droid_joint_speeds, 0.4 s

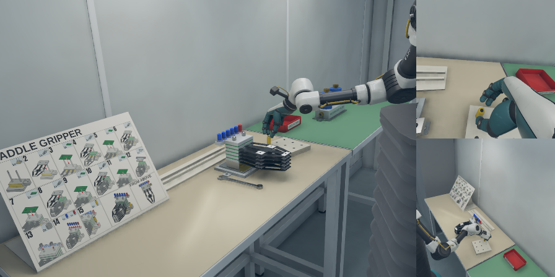R joints -8 46 93 16 -53 81, 434 -539 923, 29 17 -94, 50 -87 0, 28, tips 15 25 124, 24 68 126, 6 68 125, -10 40 66, -21 39 60. Torso joints 463. Base. Camera 383 853 1394, 20 -92 -33, -98 -19 -7

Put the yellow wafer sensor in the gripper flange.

[0.04, -0.10, -0.11, -0.04, 0.08, -0.09, 0.72, 0.000, 0.000, 0.000, 0.000, 0.000, 0.000, 0.000, 0.000, 0.000, 0.000, 0.000, 0.000, 0.000, 0.000, 0.000, 0.000, 0.000, 0.000, 0.000]
